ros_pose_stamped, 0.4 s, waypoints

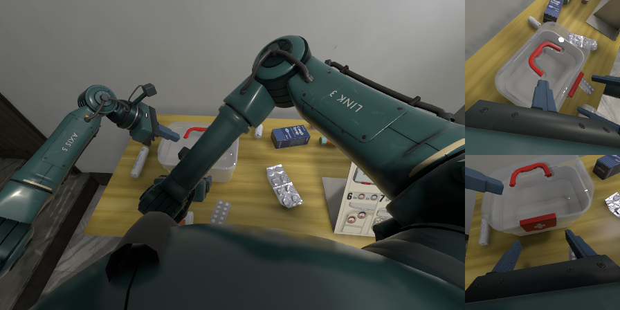R 422 -16 869, 65 -28 -71, -39 -92 0, 88. L 552 0 914, 1 -65 -76, -100 0 -1, 0. Base. Head -19 51. Camera 100 -25 1349, 59 -21 -78, -33 -94 0
right_pose: {position: {x: 0.4218, y: -0.0165, z: 0.8689}, orientation: {x: 0.907, y: -0.185, z: 0.372, w: 0.076}}
right_gripper: {position: 0.0880}
left_pose: {position: {x: 0.5521, y: -0.0002, z: 0.9135}, orientation: {x: 0.664, y: -0.663, z: 0.247, w: 0.241}}
left_gripper: {position: 0.0000}
base: {forward: 0.0000, left: 0.0000, turn_left: 0.000}
head: {pan: -0.334, tilt: 0.894}

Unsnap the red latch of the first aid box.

right_pose: {position: {x: 0.4271, y: -0.0184, z: 0.8618}, orientation: {x: 0.907, y: -0.185, z: 0.371, w: 0.076}}
right_gripper: {position: 0.0790}
left_pose: {position: {x: 0.5512, y: 0.0000, z: 0.9035}, orientation: {x: 0.666, y: -0.664, z: 0.243, w: 0.240}}
base: {forward: -0.0001, left: -0.0001, turn_left: 0.000}
